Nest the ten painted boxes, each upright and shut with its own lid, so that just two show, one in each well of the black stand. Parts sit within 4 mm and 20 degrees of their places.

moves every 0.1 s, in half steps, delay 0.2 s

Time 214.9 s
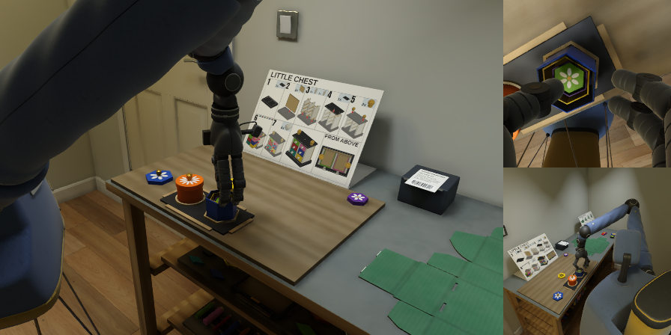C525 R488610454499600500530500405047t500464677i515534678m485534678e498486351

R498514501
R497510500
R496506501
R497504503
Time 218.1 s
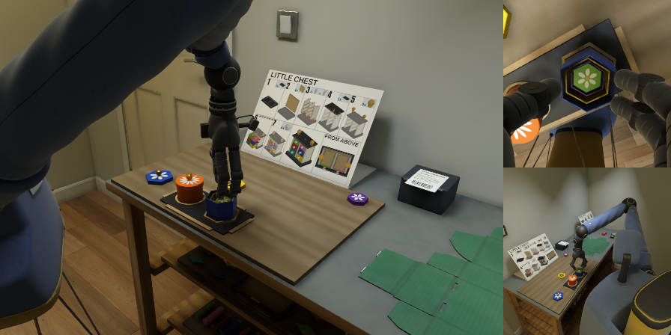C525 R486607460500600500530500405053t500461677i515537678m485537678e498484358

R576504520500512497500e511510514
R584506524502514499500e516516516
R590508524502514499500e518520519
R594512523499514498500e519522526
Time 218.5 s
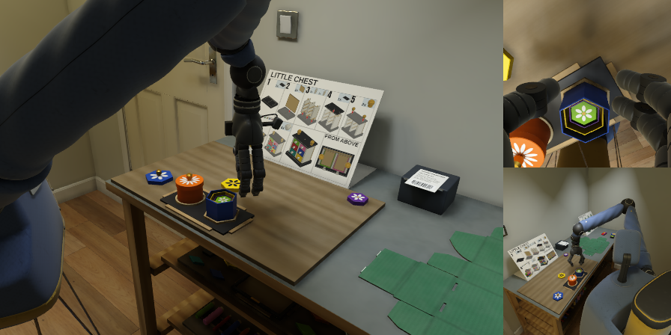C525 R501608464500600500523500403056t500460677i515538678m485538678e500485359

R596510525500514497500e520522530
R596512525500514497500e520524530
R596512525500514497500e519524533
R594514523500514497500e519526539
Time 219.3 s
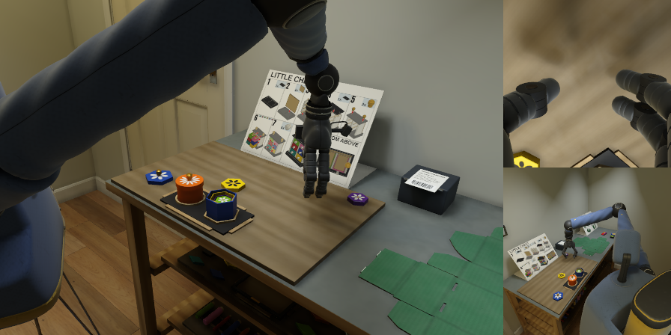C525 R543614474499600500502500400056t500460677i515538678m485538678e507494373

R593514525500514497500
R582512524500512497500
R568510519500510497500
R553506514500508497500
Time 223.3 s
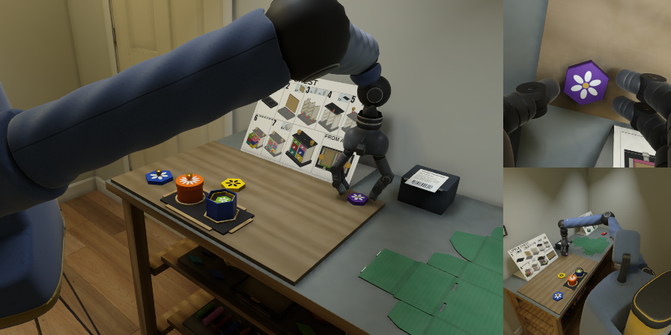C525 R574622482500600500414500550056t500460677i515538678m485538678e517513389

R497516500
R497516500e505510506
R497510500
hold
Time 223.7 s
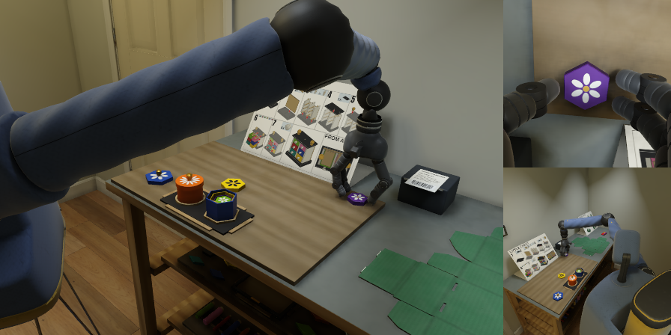C525 R574625482500600500421500562056t500460677i515538678m485538678e519516389

hold
R498500501
hold
Rt500504500i500496500m500496500
Rt500505500i500495500m500495500
hold
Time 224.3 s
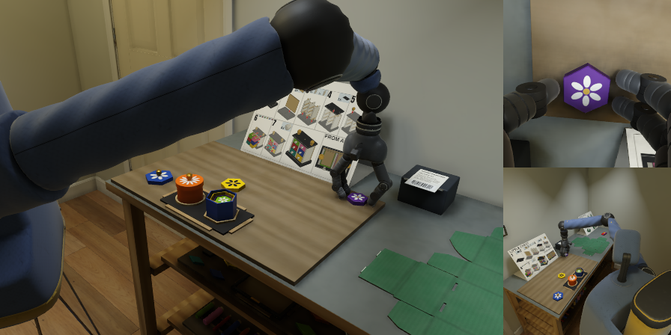C525 R574625482500600500421500561056t500460677i515539678m485538678e519516389

Rt500505500i500495500m500495500
Rt500505500i500496500m500496500
Rt500505500
Rt500506500i500498500
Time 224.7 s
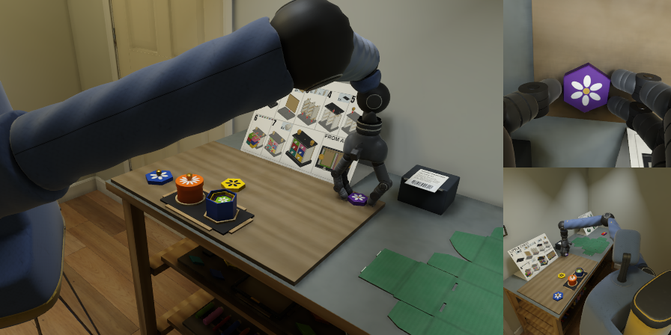C525 R574625482500600500421500562048t500462677i515533678m485533678e519516389

Rt500503499
hold
R496498501t500504499i500498500m500498500
R496494501
R493488501
R489480499m500497499
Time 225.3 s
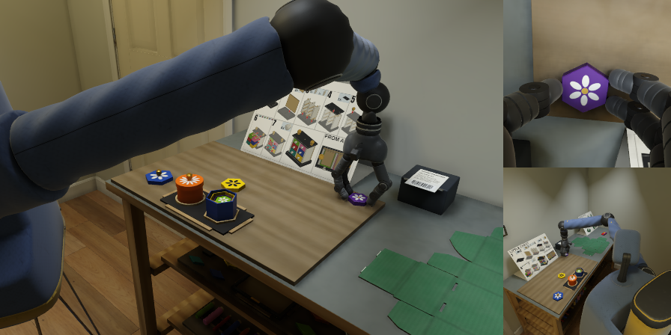C525 R574625482500600500421500561045t500463677i515531678m485531678e519516389

R473476496500498500500i500497499
R458472493500494500500e487470485
R439472488500490500500e478452477
R419472484500488500500e481456467
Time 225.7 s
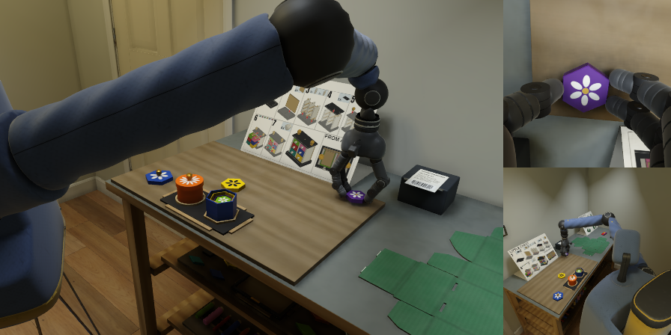C525 R571623481500600500421500561045t500464677i515532678m485531678e518514387

R408474480500486500500e486470455
R404474478500486500500e489478452
R401476478498486501500e489480455
R397476479500484503500e489480458
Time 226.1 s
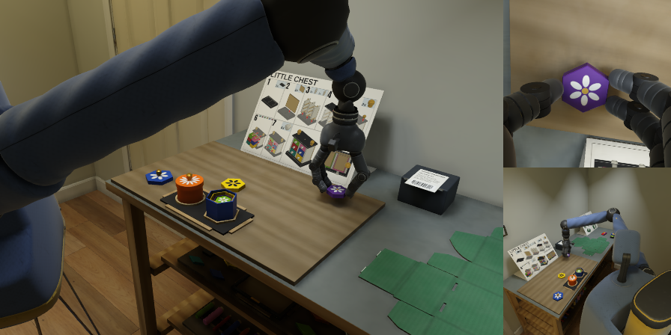C525 R556617478501600500416501554044t500464677i515531678m485531678e513504379

R398476480500484503500e487482462
R400476479500484503500e486484465
R397478479498484501500e487484469
R399478477498486501500e489484470
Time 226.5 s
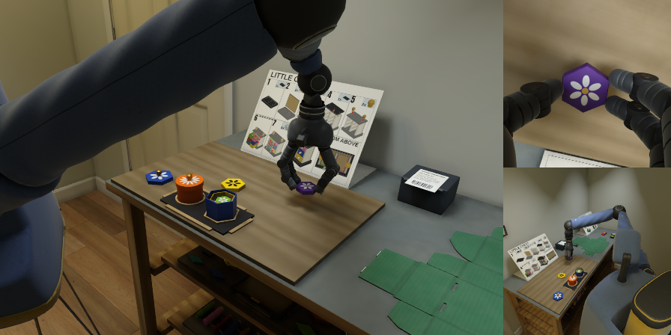C525 R535613473501600501410501544044t500464677i515531678m485531678e510499369

R398480480500486503500e488486473
R398482480500484503500e487486475
R397482479500484503500e487486477
R401482478500486503500
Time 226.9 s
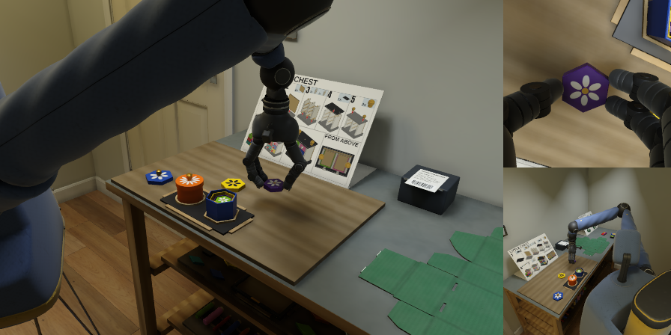C525 R514609468501600500406501534044t500464677i515531678m485531678e506494362

R409486481498488501500
R423492485498488501500
R443498490498492504500e496496495
R464504494500494503500
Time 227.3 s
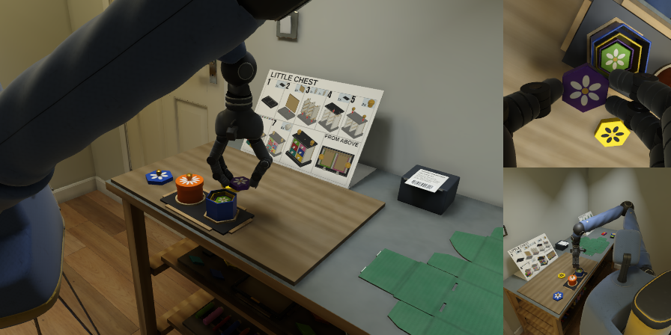C525 R493606463501600501403501524044t500464677i515531678m485531678e503490358

R480504498
hold
hold
R497498500498500501500
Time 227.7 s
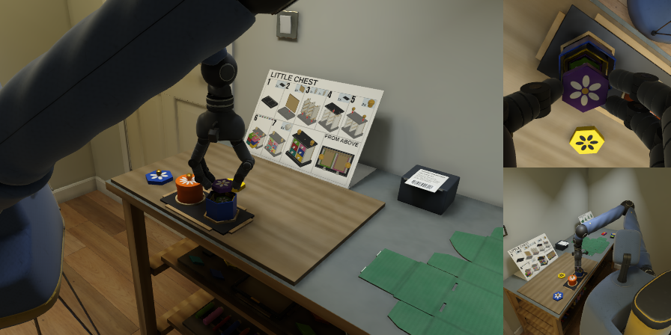C525 R485606462501600500402501520044t500464677i515531678m485531678e503489358

hold
hold
R499504496500498500500
R500510490500496500500
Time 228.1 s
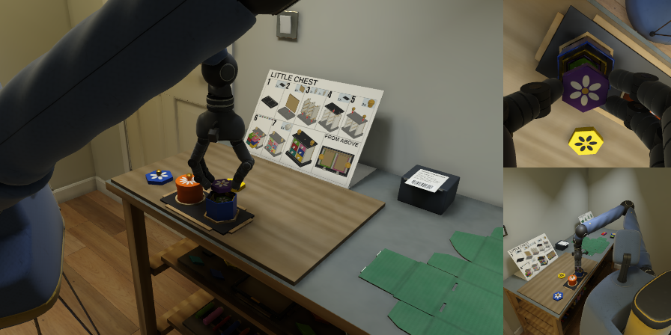C525 R484606462500600500402500520044t500464677i515531678m485531678e503489358

R499510493
R499508498500498500500
R498510501
R497510500
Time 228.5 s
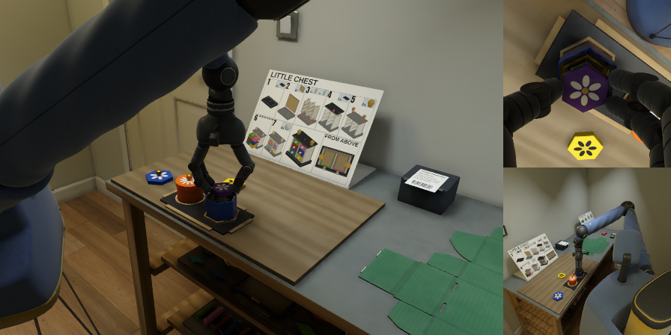C525 R485608460500600500402500518044t500464677i515531678m485531678e503491357

R497506500
hold
hold
hold
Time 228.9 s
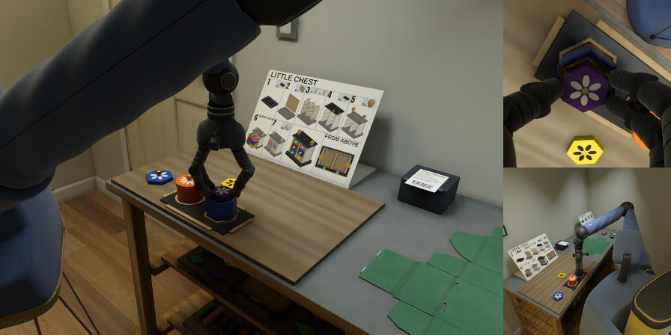C525 R485611460500600500402500517044t500464677i515531678m485531678e504492357

Rt500496501i500502500m500502500
hold
hold
Rt500498500i500502500m500502500
Rt500499499i500502500m500502500
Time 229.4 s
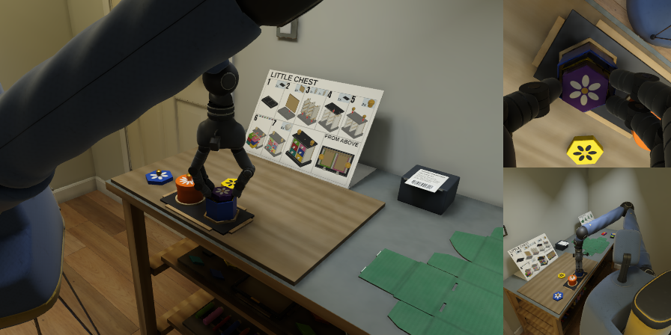C525 R485611460500600500402500517048t500461678i515532678m485532678e504492358

Rt500499499i500502500m500502500
Rt500499499i500502500m500502500
Rt500498500i500502500m500502500
Rt500497500i500502500m500502500
Rt500497500i500502500m500502500
Ri500502500m500502500
Rt500497500i500502500m500502500
R497496503t500503500i500502500m500503500
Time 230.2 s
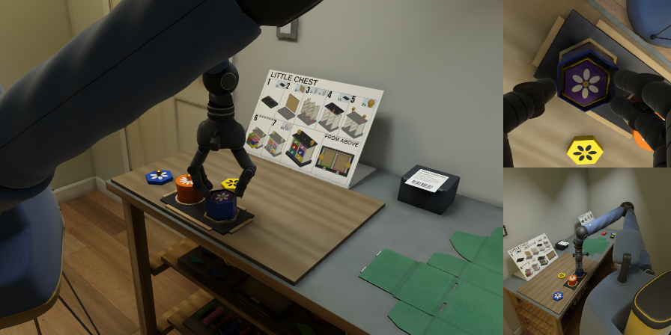C525 R485611460500600500402500517058t500456677i515537678m485537678e504492358

R493492504502492499500i500502500
R485486504502484499500
R475488505499476498500
R471494506499472498500
R475500508500474500500e496494508
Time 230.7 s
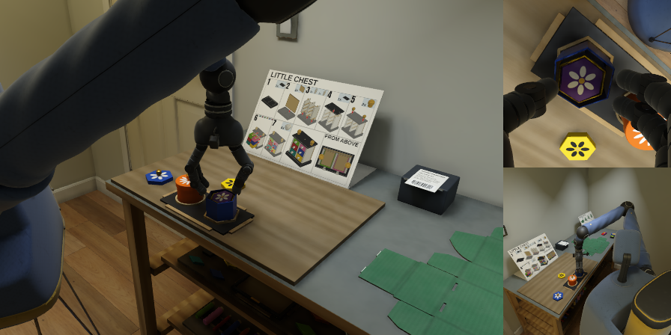C525 R483609460500600501400500510058t500459677i515539678m485539678e504491357

R483504504500478500500
R490506500
R496508501500496500500
R497508503
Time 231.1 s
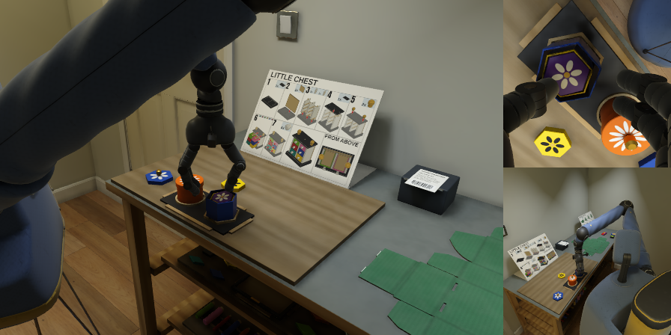C525 R479610461501600500400501492058t500459677i515539678m485539678e503489360

R497506503
R498506501
R498508501
R498508501
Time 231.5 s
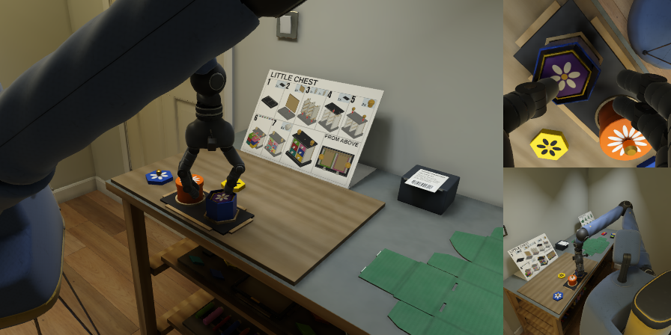C525 R479611461500600500400500491058t500459677i515539678m485539678e504490361

R498506501
R496504501
hold
R494502499t500499500
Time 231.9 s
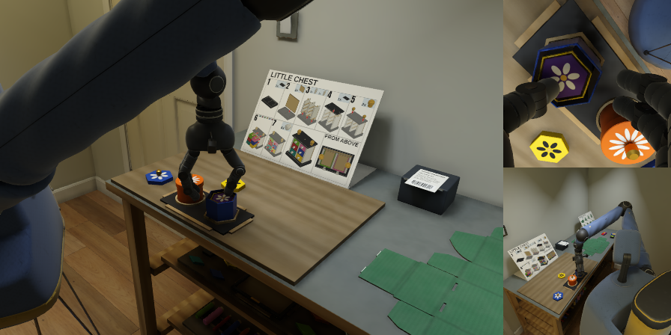C525 R479613461501600500400501491057t500460676i515539678m485539678e504491362

R493502501
hold
R493500501
hold
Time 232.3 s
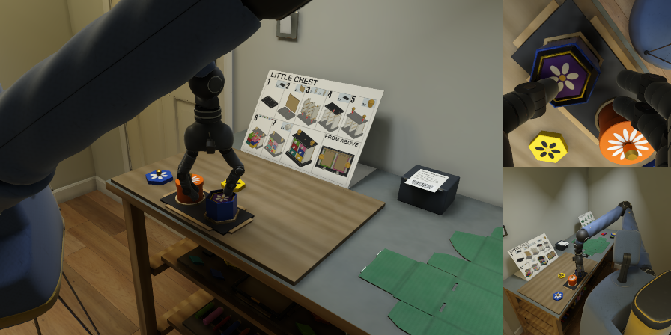C525 R478613462501600500400501491058t500459676i515539678m485539678e504491362

hold
R497494500
R500486500
R513474497
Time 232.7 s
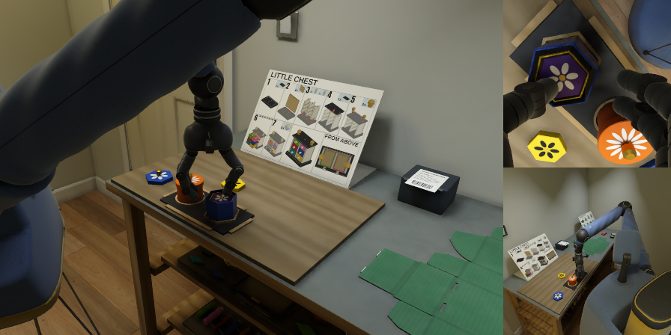C525 R478613462501600500400501491058t500459676i515539678m485539678e504491362

R525470492
R529482492
R525500492e502504483
R514504499
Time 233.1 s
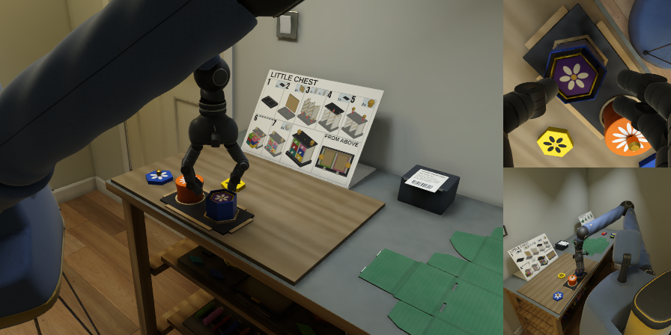C525 R482608460500600500400500491058t500459676i515539678m485539678e503490358

R503500500
hold
hold
R498498501500516500500
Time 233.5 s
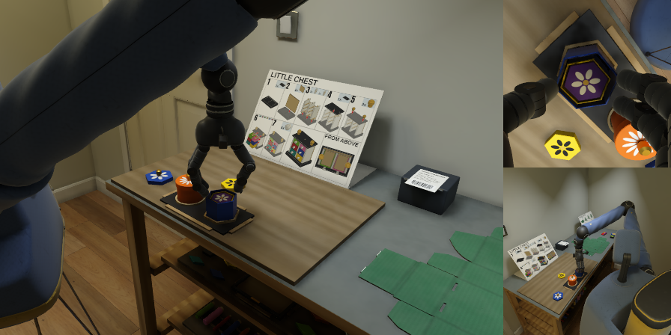C525 R484609460500600500400500491058t500459676i515539678m485539678e503490357

R500500503500534500500t500502500i500498500m500498500
R500500503500550500500
R498498501500564500500t500502500e505508496
R497498500500580500500t500500501m500499500
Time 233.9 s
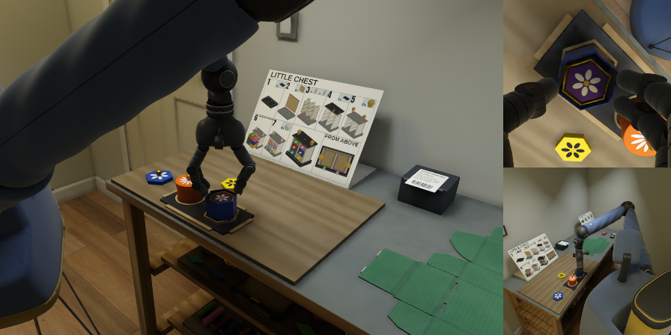C525 R485609460500600500400500507057t500459676i515539678m485539678e504491357

R496498501500592500500t500501500e506510495
R497498503500596503500
R498498501498594501500e508510494
R497498500500594500500
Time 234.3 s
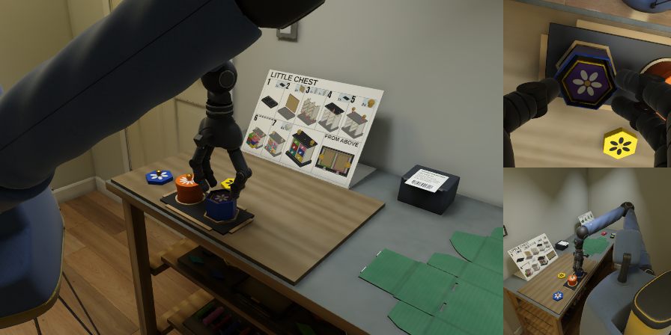C525 R485609460501600500423500563055t500460677i515537678m485538678e505492357

R496496501500596500500e506510495
R498498501500596500500
R498498501498594501500e507512496
R498500501500596503500
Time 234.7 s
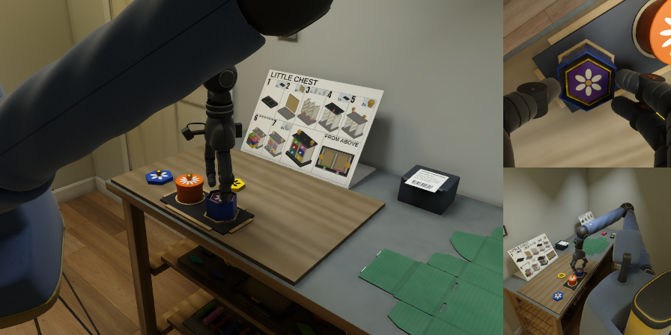C525 R485609460500600500482500598054t500461677i515537678m485538678e506494356

R498498501500592500500e505510493
R497498500500578500500
R496496501500558500500
R497498503500532500500
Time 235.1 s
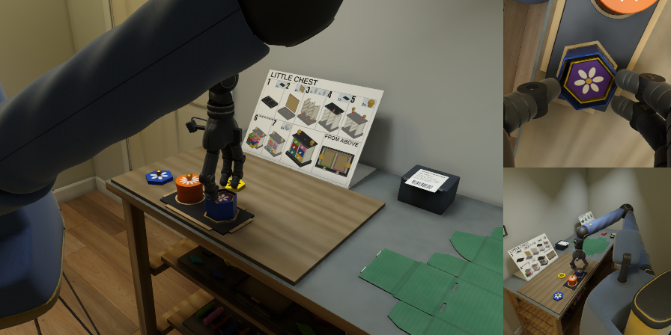C525 R485609459500600500548500588054t500461677i515537678m485538678e507497356

hold
hold
hold
R505498509e495490504
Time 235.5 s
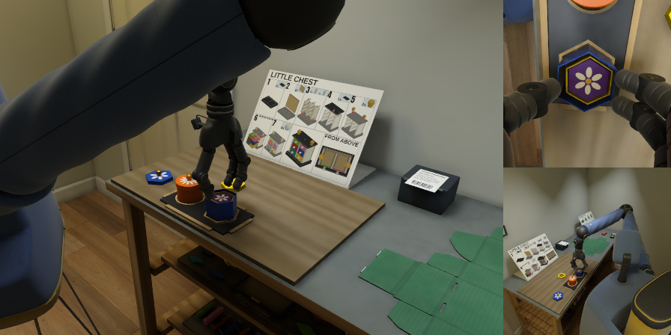C525 R485609460500600500565500576054t500461677i515537678m485538678e508497357

R512498518e490480510
R513496523e490480516
R514498520e492484512
R509506514e498494510
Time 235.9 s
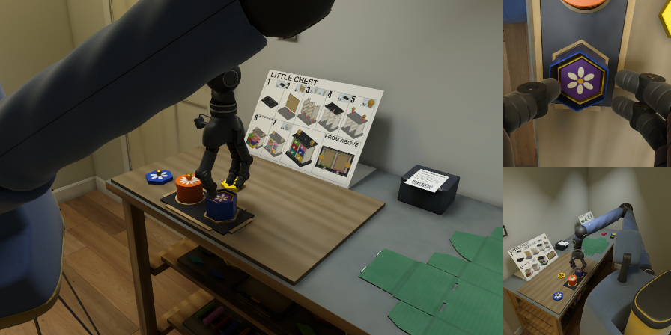C525 R487609462500600500565500576054t500461676i515537678m485537678e506495358

R501514504
R498512501
R498508501
R498504501
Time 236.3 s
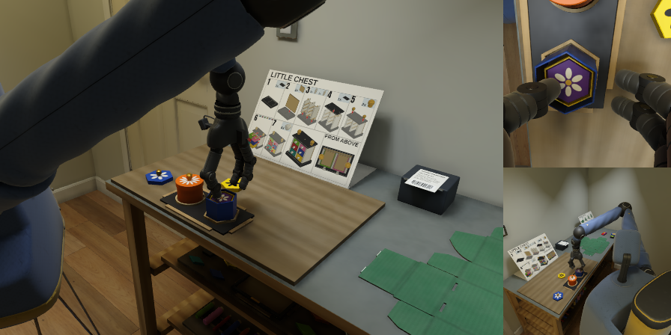C525 R488612464500600500565500576054t500461676i515537678m485537678e505493361

hold
R496498498
R495498497
R495498497
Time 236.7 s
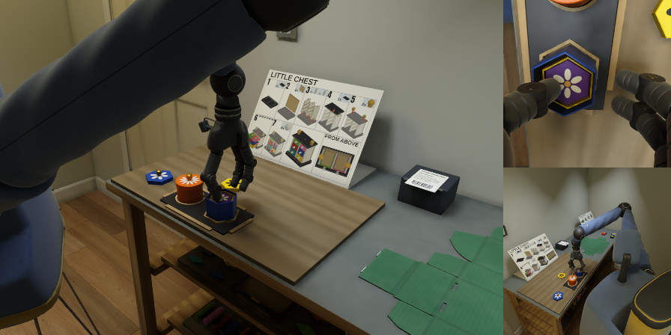C525 R489613464500600500565500576054t500461676i515537678m485537678e506494361

R493498498t500499500
R493498498
R493498498
hold
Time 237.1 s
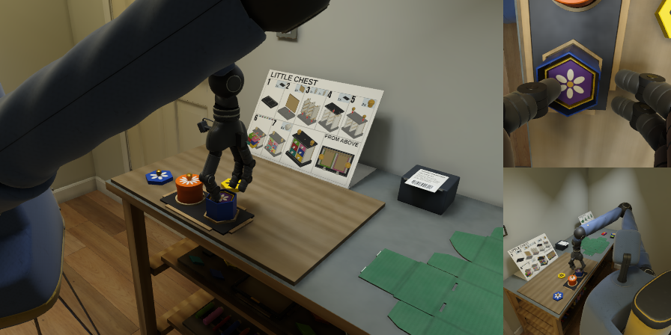C525 R488613463500600500565500576054t500461676i515537678m485537678e506494361

R497496500
R500494503
R501490504
R501484504
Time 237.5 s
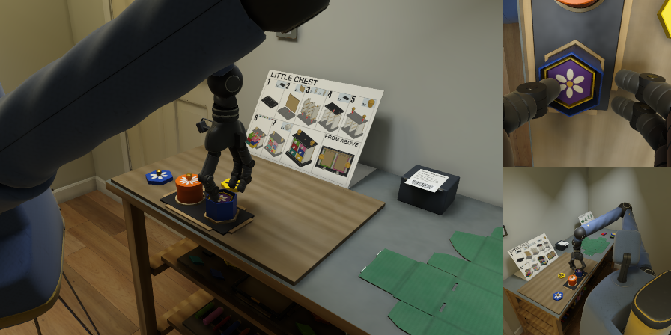C525 R487612463500600500565500576054t500461676i515537678m485537678e506494360

R498478504
R491484495
R483494486
R482498481
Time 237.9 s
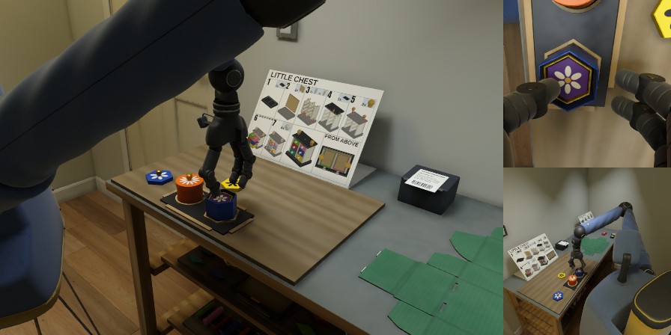C525 R488609463500600500565500576054t500461676i515537678m485537678e505493360

R483498483e496498483
R487498490
R493498498
hold
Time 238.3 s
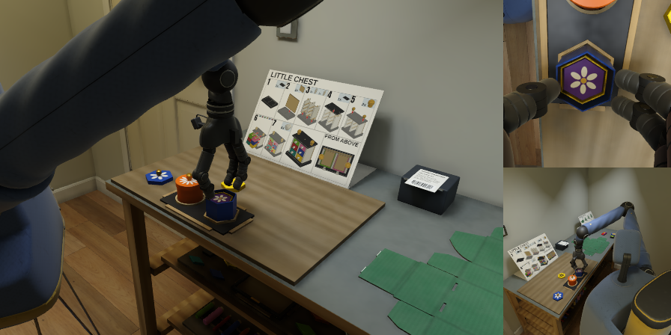C525 R484609460500600500565500576054t500461676i515537678m485537678e504492357

hold
R498490504t500496500i500505500m500505500
R498480510t500493500i500507500m500507500
R501480523500494500500
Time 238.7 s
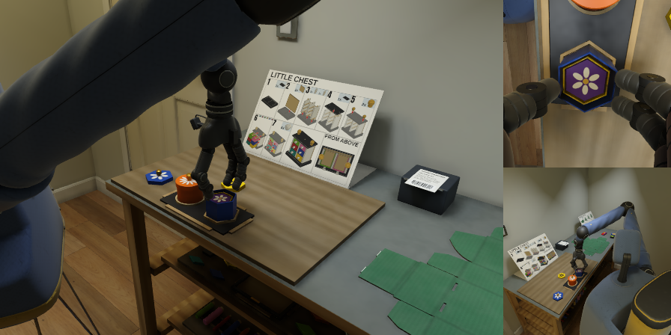C525 R484609460500600500565500576054t500461676i515537678m485538678e504492357

R503486539500488500500
R505492553500480500500
R505496563500474500500e501492558
R507500572500468500500e501492567
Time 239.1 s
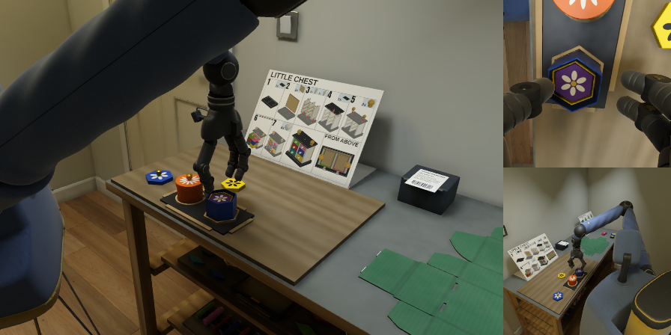C525 R485606465500600500560500580067t500454676i515544678m485544678e504490361

R507504575500468497500
R508510573500468497500
R510514575502466499500
R508520573502466499500e503510570
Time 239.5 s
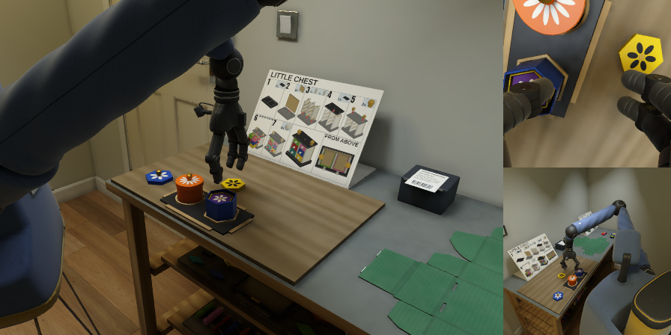C525 R487607480500600499540500591068t500454676i515544678m485544678e504488375

R506526570502468499500e501510567
R503530557502470499500
R503536539502476499500
R502534519502484499500
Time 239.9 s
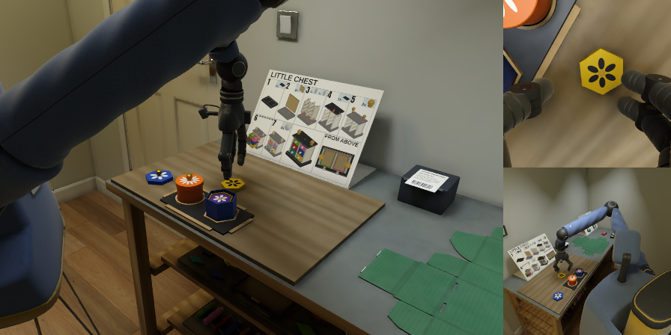C525 R490612496500600499517501599068t500454676i515544678m485544678e504490391

R499528508502490499500
R497514503
hold
hold
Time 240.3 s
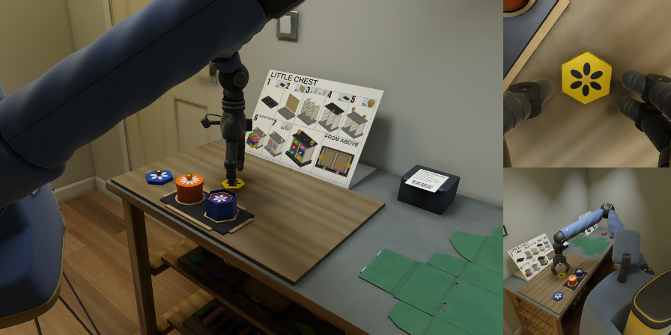C525 R490619499500600500506500600068t500454676i515544678m485544678e505494398

R497510500
R497522500
R498528501e509516505
R498524501
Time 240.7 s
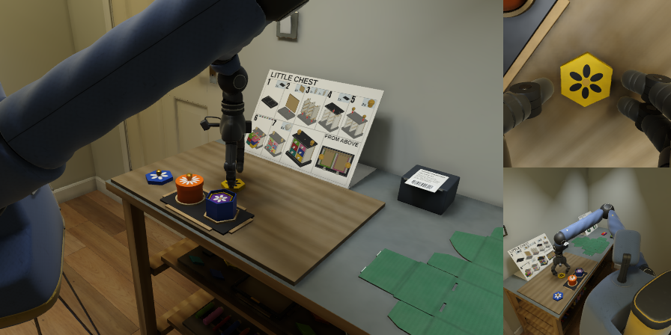C525 R490621499501600500506500600068t500454676i515544678m485544678e506494398

R498516501500500500500
R498508501
R498502501
R497500500
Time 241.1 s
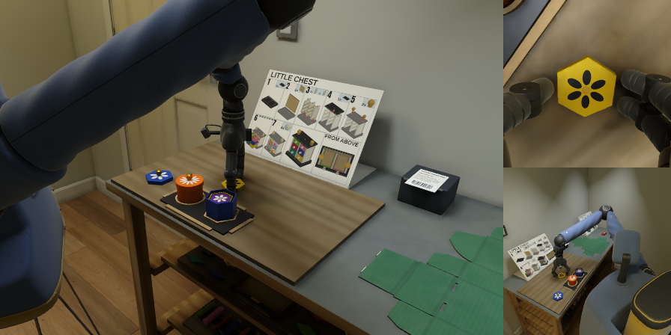C525 R490626499500600500506500600068t500454676i515544678m485544678e508497400

hold
hold
Rt500505500i500495500m500495500
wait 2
Rt500505500i500495500m500495500
Rt500505500i500495500m500495500
